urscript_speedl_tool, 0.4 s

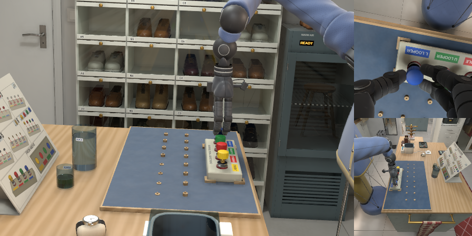R 162 512 1623, 0 100 0, 10 0 -100, 21, tips 0 -22 176, 15 22 177, -15 22 177. Camera 610, 1 29 96, 100 -4 0

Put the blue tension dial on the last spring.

speedl(in_tool([0.004, 0.002, 0.000, 0.00, 0.01, 1.82]), a=5)
rq_move(244)
set_thumb([0.000, 0.000, 0.000])
set_index([0.000, 0.000, 0.000])
set_middle([0.000, 0.000, 0.000])
